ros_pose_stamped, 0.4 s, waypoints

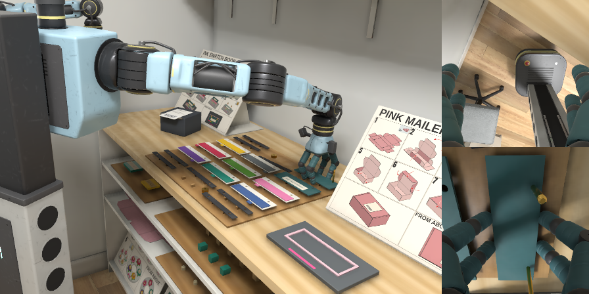R 478 -561 21, -1 0 -100, 86 -51 -1, 45, tips 19 -30 131, 19 31 131, -19 31 131, -19 -30 131. L 416 222 237, 0 0 -100, 0 -100 0, 112, tips 19 66 131, 19 -66 131, -19 -66 131, -19 66 131. Base. Camera -656 -808 538, 83 42 -36, 46 -89 4
right_pose: {position: {x: 0.4778, y: -0.5611, z: 0.0211}, orientation: {x: -0.868, y: -0.496, z: 0.003, w: 0.002}}
right_gripper: {position: 0.0447}
right_thumb: {thumb_x: 0.0186, thumb_y: -0.0302, thumb_z: 0.1306}
right_index: {index_x: 0.0186, index_y: 0.0307, index_z: 0.1308}
right_middle: {middle_x: -0.0186, middle_y: 0.0306, middle_z: 0.1308}
right_ring: {ring_x: -0.0186, ring_y: -0.0304, ring_z: 0.1308}
left_pose: {position: {x: 0.4157, y: 0.2220, z: 0.2371}, orientation: {x: -1.000, y: 0.000, z: 0.001, w: 0.000}}
left_gripper: {position: 0.1117}
left_thumb: {thumb_x: 0.0186, thumb_y: 0.0661, thumb_z: 0.1310}
left_index: {index_x: 0.0186, index_y: -0.0661, index_z: 0.1310}
left_middle: {middle_x: -0.0186, middle_y: -0.0661, middle_z: 0.1310}
left_ring: {ring_x: -0.0186, ring_y: 0.0661, ring_z: 0.1310}
base: {forward: 0.0000, left: 0.0000, turn_left: 0.000}

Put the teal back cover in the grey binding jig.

right_pose: {position: {x: 0.4745, y: -0.5610, z: 0.0503}, orientation: {x: -0.868, y: -0.496, z: 0.003, w: 0.002}}
right_gripper: {position: 0.0297}
right_thumb: {thumb_x: 0.0186, thumb_y: -0.0268, thumb_z: 0.1307}
right_index: {index_x: 0.0186, index_y: 0.0265, index_z: 0.1301}
right_middle: {middle_x: -0.0186, middle_y: 0.0265, middle_z: 0.1301}
right_ring: {ring_x: -0.0186, ring_y: -0.0264, ring_z: 0.1301}
left_pose: {position: {x: 0.4156, y: 0.2222, z: 0.2370}, orientation: {x: -1.000, y: 0.000, z: 0.001, w: 0.000}}
base: {forward: 0.0000, left: 0.0002, turn_left: 0.000}
